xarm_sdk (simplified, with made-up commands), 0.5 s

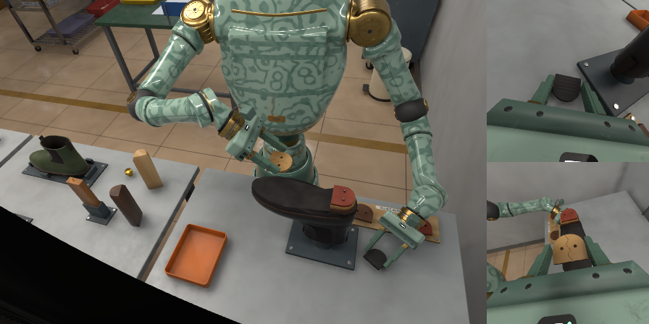R 433 56 338, 7 79 -61, 100 -8 1, 62. L 482 342 28, 64 -53 -55, -64 -77 -1, 52. Base. Camera 930 153 887, -63 -24 -74, -24 97 -11
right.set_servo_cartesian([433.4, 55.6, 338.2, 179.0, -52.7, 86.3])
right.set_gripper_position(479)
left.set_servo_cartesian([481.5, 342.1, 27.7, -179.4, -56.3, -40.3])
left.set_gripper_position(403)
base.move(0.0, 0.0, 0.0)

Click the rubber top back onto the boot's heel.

right.set_servo_cartesian([433.3, 55.6, 338.5, 179.0, -52.7, 86.3])
right.set_gripper_position(394)
left.set_servo_cartesian([478.5, 339.8, 119.1, -179.7, -56.7, -52.0])
left.set_gripper_position(333)
base.move(0.0, 0.1, 0.0)
